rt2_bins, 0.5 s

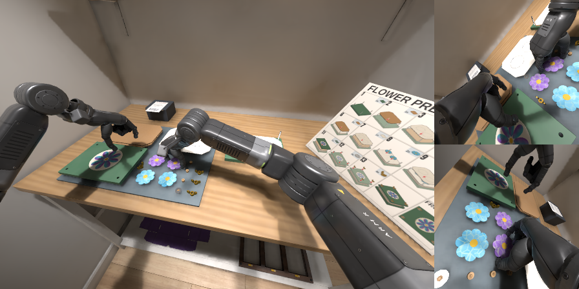R 554 162 25, 1 1 -100, 54 84 1, 39, tips 15 8 125, 15 82 126, 6 44 74, -10 40 66, -22 39 60. L 584 333 101, 1 -1 -100, -85 53 -1, 43, tips 15 -7 124, 15 -87 125, 6 -43 74, -10 -40 66, -21 -39 60. Base. Head 0 30. Camera 182 3 432, 76 0 -65, 0 -100 0

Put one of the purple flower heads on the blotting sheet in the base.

0 128 127 156 128 128 128 196 129 132 127 129 125 127 128 128 124 128 128 124 128 128 124 127 127 127 128 128 128 139 128 128 128 128 128 128 128 128 128 128 128 128 128 128 128 128 128 128 128 128
